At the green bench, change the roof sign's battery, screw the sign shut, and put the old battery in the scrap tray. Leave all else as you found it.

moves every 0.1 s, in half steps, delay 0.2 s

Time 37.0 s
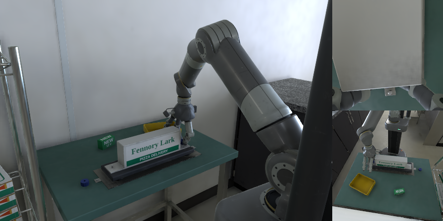C519 R520630522500600500452500588020t500476675i530619662m500519677r470618662e535515436

R500498500500464500500t500521492i500492505m500469486r500492505
R500498500500466500500t500520492i500492505m500470486r500492505e504498502
R500498500500480500500i500492505r500492505
R500500500500494500500t500519493i500492505m500471487r500492505
Ri500492504m500472487
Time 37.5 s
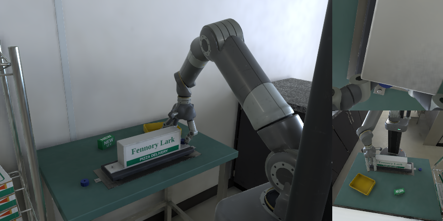C519 R520630522500600500426500567020t500476675i530606670m500520677r470606671e538514437

Ri500495502
R500498500i500497501m500472488
R502486500i500497501
R504476504500502500500
R519482515500514500500
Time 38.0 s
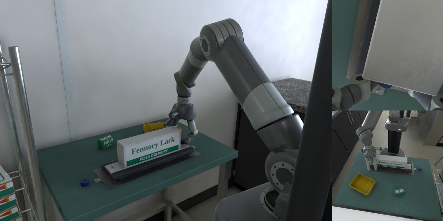C519 R520630522500600500425500566020t500476675i530597675m500520677r470600675e538514437

R536498528500526500500t500518493m500473488
R548512537500532500500
R554520541498536500500
R556520543500538500500
R557522545500538500500
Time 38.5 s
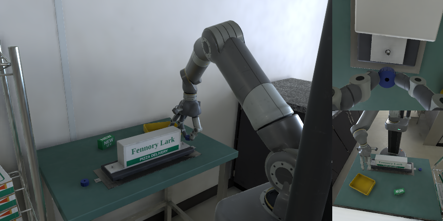C519 R529628529500600500440500580020t500476675i530595676m500520677r470599675e539515440

R554522541500538500500
R552526539502534500500t500517494m500474489
R535532526502522500500
R517536513502512500500
R502532504
